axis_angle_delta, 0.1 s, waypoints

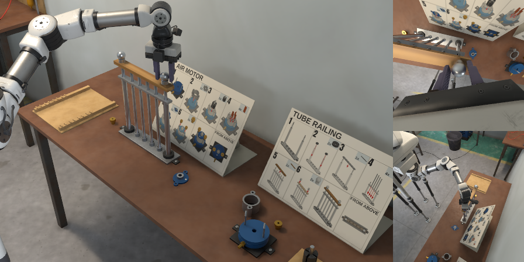R 819 -87 347, 1 0 -100, 42 -91 0, 40. Base. Camera -102 -1143 1117, 58 57 -58, 70 -72 0

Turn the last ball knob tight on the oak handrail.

position: 0.0 0.0 0.0; rotation: 0.00 0.00 1.00 50.8
base: 0.0 -0.1 0.0
